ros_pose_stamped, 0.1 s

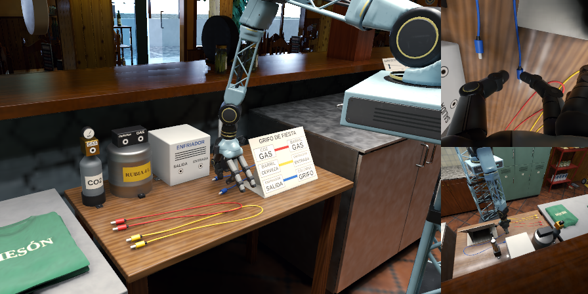R 684 -114 62, 6 -2 -100, -97 21 -7, 21, tips 0 -23 176, 30 125 157, 0 21 178, -30 125 157. Base. Camera -38 1040 716, 51 -78 -36, -83 -55 3
pose: {position: {x: 0.6844, y: -0.1145, z: 0.0624}, orientation: {x: -0.626, y: 0.779, z: -0.028, w: 0.017}}
gripper: {position: 0.0213}
thumb: {thumb_x: 0.0000, thumb_y: -0.0234, thumb_z: 0.1756}
index: {index_x: 0.0303, index_y: 0.1247, index_z: 0.1568}
middle: {middle_x: 0.0000, middle_y: 0.0212, middle_z: 0.1777}
ring: {ring_x: -0.0303, ring_y: 0.1246, ring_z: 0.1568}
base: {forward: 0.0000, left: 0.0000, turn_left: 0.000}

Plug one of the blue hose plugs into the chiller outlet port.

pose: {position: {x: 0.7104, y: -0.1524, z: 0.0678}, orientation: {x: -0.577, y: 0.815, z: -0.045, w: 0.032}}
gripper: {position: 0.0215}
thumb: {thumb_x: 0.0000, thumb_y: -0.0236, thumb_z: 0.1755}
index: {index_x: 0.0303, index_y: 0.1250, index_z: 0.1567}
middle: {middle_x: 0.0000, middle_y: 0.0210, middle_z: 0.1777}
ring: {ring_x: -0.0303, ring_y: 0.1240, ring_z: 0.1574}
